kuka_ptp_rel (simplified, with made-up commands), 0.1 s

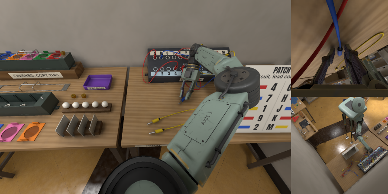R joints 54 109 -117 60 -46 112 51, 676 -245 845, -55 23 -80, -70 -66 28, 28. Torso joints 583. Base. Head -2 47. Camera 235 -3 1312, 68 -2 -73, -3 -100 0

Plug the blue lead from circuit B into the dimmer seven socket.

PTP_REL {A1 0.10, A2 0.01, A3 0.03, A4 0.11, A5 0.05, A6 -0.08, A7 0.02}
GRIP(0.0)
